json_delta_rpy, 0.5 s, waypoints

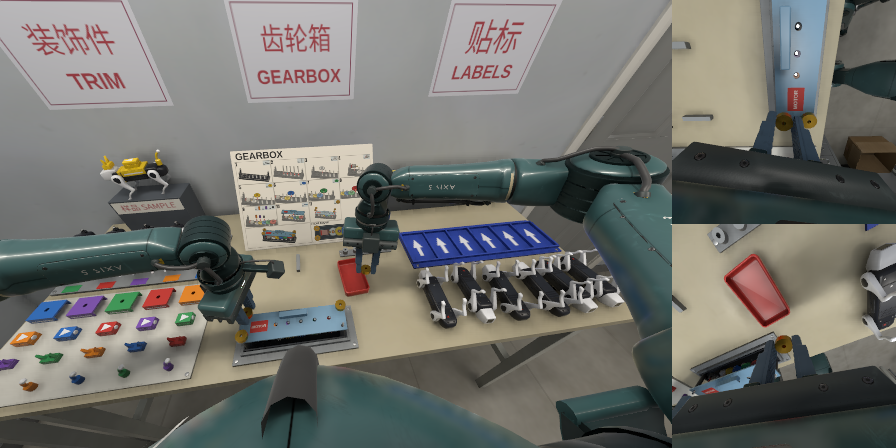R 422 -126 114, -17 4 -98, -23 -97 0, 23. L 357 141 98, 1 0 -100, -97 25 -1, 23. Base. Head -8 42. Camera 112 -12 540, 74 -10 -67, -14 -99 0

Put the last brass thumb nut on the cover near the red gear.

{"right": {"position": {"x": -50.9, "y": 43.3, "z": -3.0}, "rotation": {"roll": -0.5, "pitch": -2.1, "yaw": 41.5}, "grip": 0.00}, "left": {"position": {"x": -0.1, "y": -0.1, "z": 0.1}, "grip": 0.00}, "base": {"forward": 0.0, "left": 0.1, "turn_left": 0.0}, "head": {"pan": 0.0, "tilt": -0.1}}
